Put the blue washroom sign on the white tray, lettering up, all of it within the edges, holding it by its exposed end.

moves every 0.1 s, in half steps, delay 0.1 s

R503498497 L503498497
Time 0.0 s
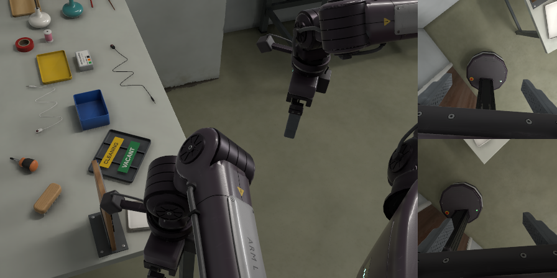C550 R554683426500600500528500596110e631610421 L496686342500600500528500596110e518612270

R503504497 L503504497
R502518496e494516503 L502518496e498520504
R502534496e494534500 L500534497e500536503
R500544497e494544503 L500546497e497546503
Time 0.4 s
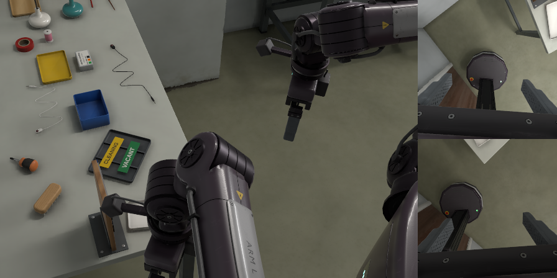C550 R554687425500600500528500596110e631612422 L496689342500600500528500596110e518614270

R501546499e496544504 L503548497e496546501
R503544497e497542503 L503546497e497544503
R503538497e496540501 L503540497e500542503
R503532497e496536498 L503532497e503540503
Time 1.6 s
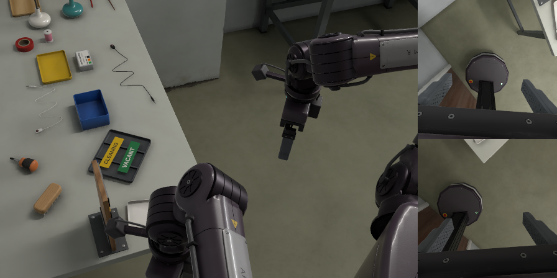C550 R554701426499600499528501596110e631628421 L496703342500600500528500596110e518630270

R445532509485512520500
R430540511481516524486
R426542510480518525500
R425540508481518526480
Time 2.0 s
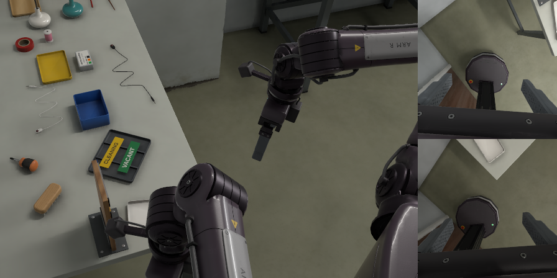C550 R540709428484598487536518591102e629637431 L496703342500600500528500596110e518630270

R425538508481518526500
R425538508481518526493
R426538510481518526500e485564536
R426538510481518526493
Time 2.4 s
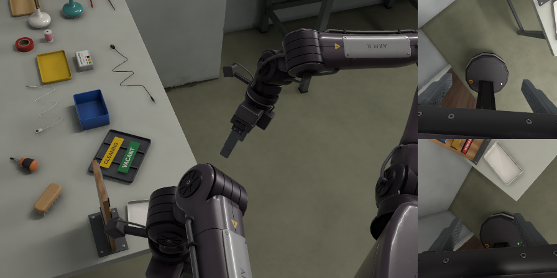C550 R525717430466591478543536583082e626651442 L496703342500600500528500596110e518630270

R426536510481520526500
R428534508481520526494
R431532508481520526500
R432532510481520526493
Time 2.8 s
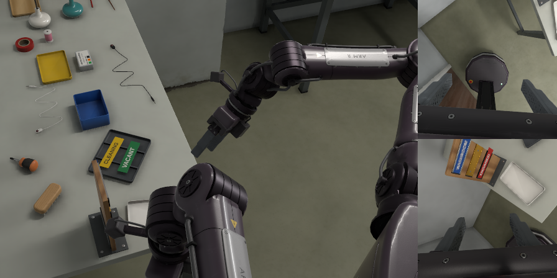C550 R507727433444577471545558568069e623666448 L496703342500600500528500596110e518630270

R435530510481520526500
R436528509481520526493
R436528509481520526500
R439528509483520525493
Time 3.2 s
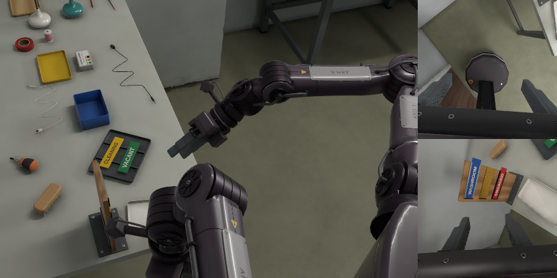C550 R492734436426560470541576551055e620680451 L496703342500600500528500596110e518630270

R442526509483522525500
R442524509481522526500
R445524509481520526500
R447522509483520525500
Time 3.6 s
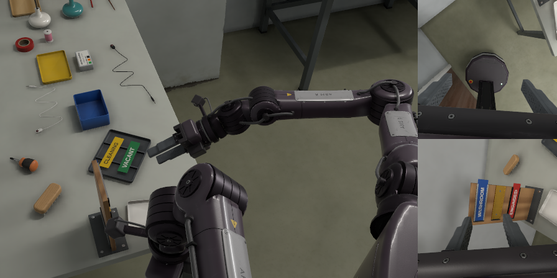C550 R480740438414543475534587535048e615697450 L496703342500600500528500596110e518630270

R447520509483522525500
R452520507483522525500
R455520508483522525500
R455518508483522525500
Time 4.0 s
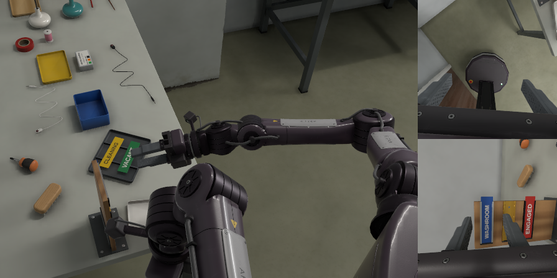C550 R467746441403521486519597516048e610716445 L496703342500600500528500596110e518630270

R459514506484520524500
R466512505487518521500
R476508504490514515500
R486506503491510511500
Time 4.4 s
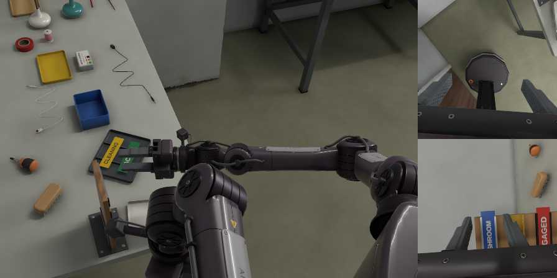C550 R459750443400505497505600504048e603731435 L496703342500600500528500596110e518630270

R494500500
hold
hold
hold
R501498499
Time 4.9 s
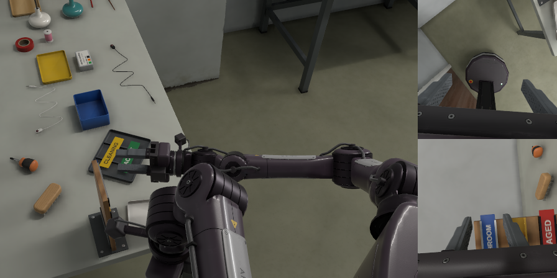C550 R457751443400501501501600500048e601734432 L496703342500600500528500596110e518630270

hold
R490496496
R472496491501502501500
R461496488501502501492
R456498486
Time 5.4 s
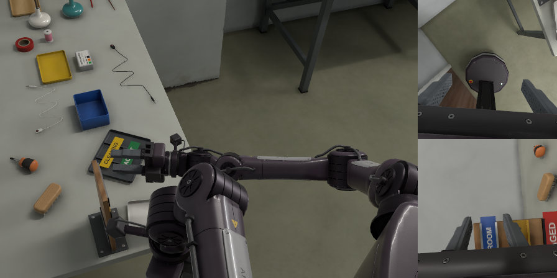C550 R454751443400500502500600500048e597735431 L496703342500600500528500596110e518630270

R463498491
R475496494
R487496495
hold
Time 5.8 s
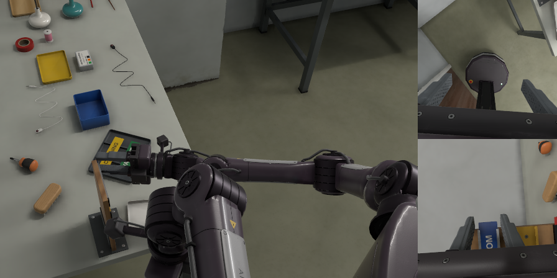C550 R445751441400500502500600500040e589736428 L496703342500600500528500596110e518630270

R502498496
R502498496500500500484
hold
hold
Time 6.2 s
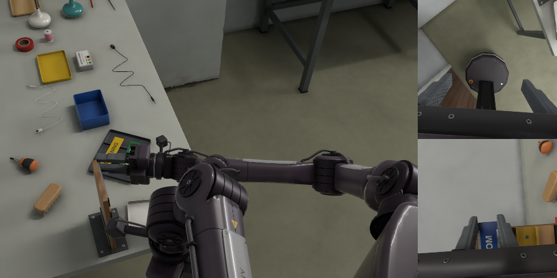C550 R444751441400500502500600500030e589736428 L496703342500600500528500596110e518630270

hold
R503498497500500500493
R503498497500500500504
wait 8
R504496496
hold
hold
hold
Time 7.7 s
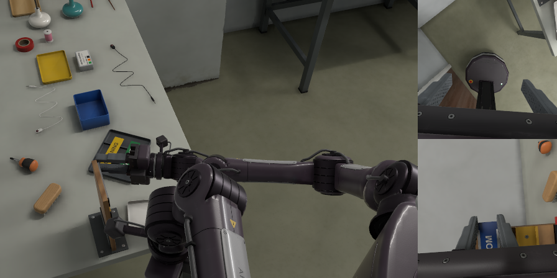C550 R444751441400500502500600500029e589737428 L496703342500600500528500596110e518630270

R501496501
R498496510
R492496524
R489496535
R486496544
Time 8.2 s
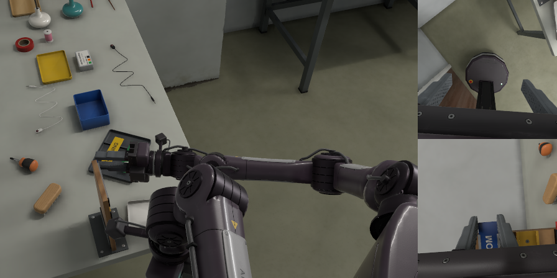C550 R443751444400500502500600500029e587736428 L496703342500600500528500596110e518630270

R483496546
R482496548
R483498549
R483498549
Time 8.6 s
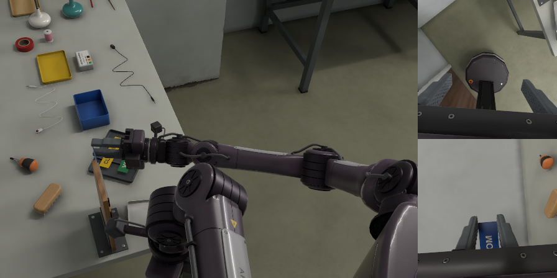C550 R439751454400500502500600500029e581733429 L496703342500600500528500596110e518630270

R483498546
R485496539
R489496532
R494496523
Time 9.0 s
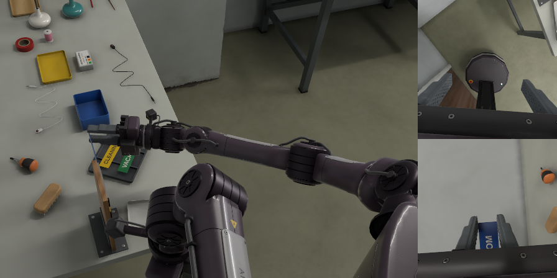C550 R435751465400500502500600500029e571727429 L496703342500600500528500596110e518630270

R498496513
hold
R503496497
hold
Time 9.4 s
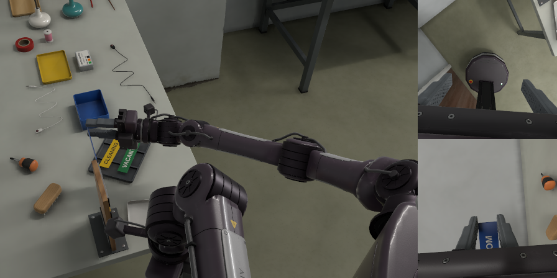C550 R434751469400500502500600500029e567724428 L496703342500600500528500596110e518630270

hold
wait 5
R509500497506496497500
R514506497514492492500
R521510499521488488500
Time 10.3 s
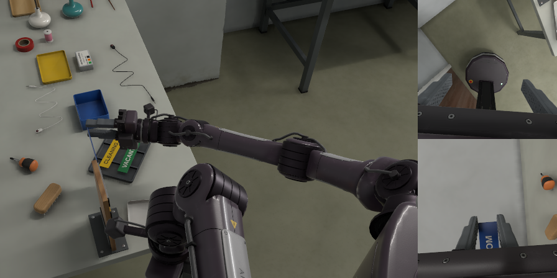C550 R434751469400501501501600502029e567724429 L496703342500600500528500596110e518630270

R526514495524484485500
R527516491527484482500
R527520485527482482500
R527522479527482482500
